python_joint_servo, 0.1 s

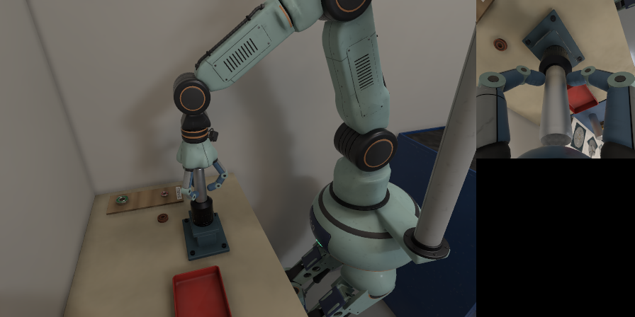R joints -5 9 110 -1 53 -116, 416 36 162, 0 0 -100, -51 86 0, 33, tips 0 -24 133, 21 12 132, -21 13 133. Torso joints 263. Base. Camera 395 576 570, -12 -85 -51, -99 14 0
arm.servo_j([-0.085, 0.159, 1.916, -0.012, 0.923, -2.019])
arm.gripper.move(0.033)
arm.move_thumb(0.000, -0.024, 0.133)
arm.move_index(0.021, 0.012, 0.132)
arm.move_middle(-0.021, 0.013, 0.133)
torso.move(0.263)
base.move(0.000, 0.000, 0.000)

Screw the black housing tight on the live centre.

arm.servo_j([-0.086, 0.159, 1.916, -0.014, 0.923, -2.210])
arm.gripper.move(0.032)
